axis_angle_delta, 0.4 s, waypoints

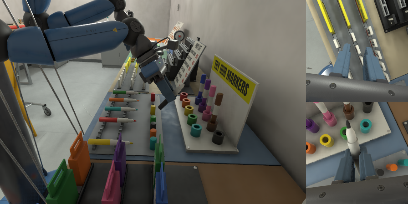R 521 -55 113, 57 -18 -80, -20 -98 7, 15. L 347 380 173, 22 38 -90, 87 -50 0, 27. Base. Camera 453 -543 346, 2 88 -47, 100 0 5

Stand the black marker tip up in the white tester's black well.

right position: 9.6 -6.1 -0.2; rotation: -0.16 -0.97 -0.19 26.6; gripper: 0.0
left position: 0.0 0.0 0.0
base: 0.0 0.0 0.0
